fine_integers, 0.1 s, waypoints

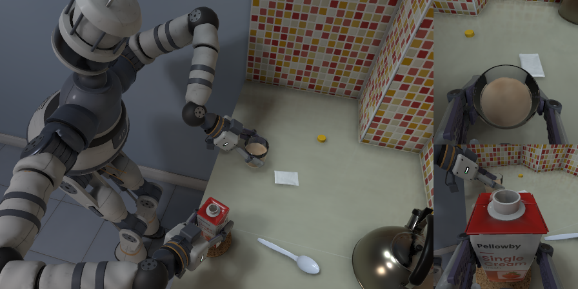R 462 -229 931, 31 85 -42, 94 -34 0, 54. L 517 38 892, 79 14 -60, 17 -98 0, 69. Camera 567 -591 1639, -18 63 -75, 96 27 0
46245,-22903,93080,-18257,-12752,-11631,5421,51734,3773,89230,-27340,-2415,-13624,6882

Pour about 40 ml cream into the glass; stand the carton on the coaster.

46215,-22814,92180,-18235,-12805,-11704,5262,51640,3810,89219,-27411,-2333,-13536,6594
